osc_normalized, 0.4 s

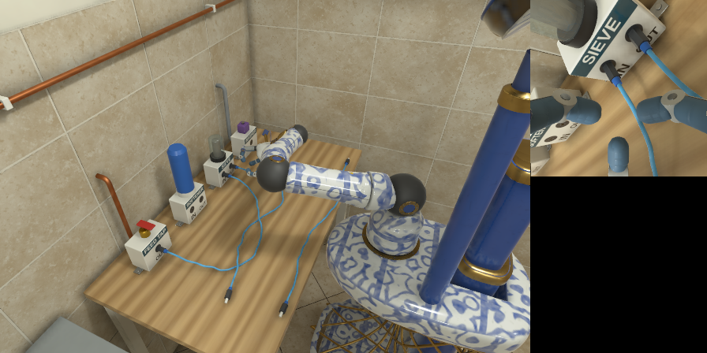R 621 -169 108, 76 15 -63, -62 -12 -77, 32, tips 0 -24 132, 21 12 133, -21 12 133. Camera 81 756 907, 35 -70 -63, -91 -42 -3

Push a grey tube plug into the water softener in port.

[-0.199, 0.508, 0.025, -0.007, 0.000, 0.454, 0.53, 0.000, 0.000, 0.000, 0.000, 0.000, 0.000, 0.000, 0.000, 0.000]
